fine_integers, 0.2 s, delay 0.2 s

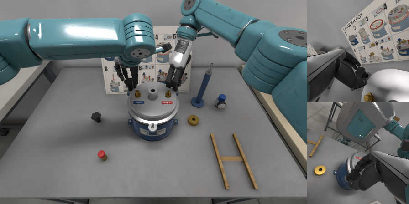R 556 -84 946, 0 1 -100, -86 51 1, 43, tips 15 18 124, 21 76 125, 4 76 125. L 559 85 946, 0 0 -100, -77 -64 0, 43, tips 15 -18 124, 21 -76 126, 4 -76 126. Base. Head 0 50. Camera 178 0 1279, 64 0 -77, 0 -100 0
55552,-8445,94611,-15582,27253,161,4332,1499,1767,12400,2075,7601,12506,364,7598,12532,55873,8535,94554,28427,-13316,10,4341,1509,-1777,12436,2061,-7619,12571,355,-7617,12570,0,0,0,-17,8740

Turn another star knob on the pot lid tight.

55689,-8595,94618,-15568,27278,-99,4334,1453,1698,12391,2073,7596,12509,297,7563,12527,55839,8433,94539,28437,-13301,-7,4307,1512,-1767,12436,2058,-7620,12568,307,-7600,12565,-13,-16,1,-14,8735
